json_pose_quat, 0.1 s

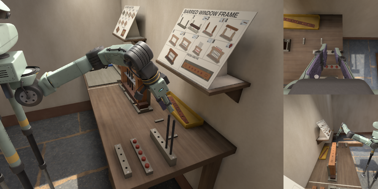R 753 -384 263, 50 1 -87, 1 -100 -1, 22. Base. Camera 444 -871 622, 33 81 -48, 93 -38 0
{"arm": {"position": [0.753, -0.384, 0.263], "rotation": [0.005, -0.966, -0.004, -0.257], "gripper": 0.022}, "base": [0.000, 0.000, 0.000]}

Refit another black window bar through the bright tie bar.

{"arm": {"position": [0.755, -0.392, 0.258], "rotation": [0.002, -0.966, -0.003, -0.259]}}
